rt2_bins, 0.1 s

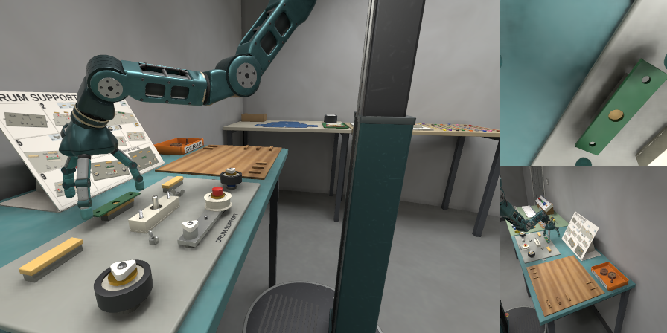R 444 389 38, -1 0 -100, -99 -10 1, 147, tips 0 -82 152, 70 41 152, -71 41 153. Base. Camera -16 720 234, 33 -90 -28, -94 -34 -1

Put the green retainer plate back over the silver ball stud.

0 128 128 126 128 128 128 2 128 128 128 128 128 128 128 128 128 128 128 128
